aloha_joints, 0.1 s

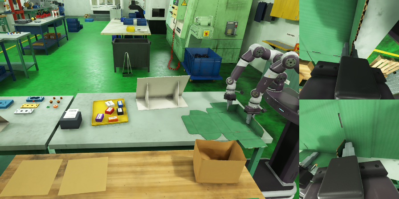R joints 4 22 38 98 43 29 -47, 408 -141 875, 0 33 -94, 5 -94 -33, 0. L joints -32 21 33 109 -21 20 -35, 342 45 877, 4 12 -99, -100 -5 -5, 7. Torso joints 709. Base. Camera 1157 1140 1695, -7 -87 -49, -100 7 2
[-0.560, 0.369, 0.568, 1.900, -0.365, 0.355, -0.612, 0.08, 0.074, 0.390, 0.671, 1.713, 0.752, 0.509, -0.816, 0.00, 0.709, 0.000, 0.000, 0.000]

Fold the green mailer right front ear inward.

[-0.560, 0.370, 0.565, 1.901, -0.359, 0.355, -0.626, 0.00, -0.042, 0.416, 0.619, 1.732, 0.686, 0.496, -0.633, 0.01, 0.709, 0.000, 0.000, 0.000]
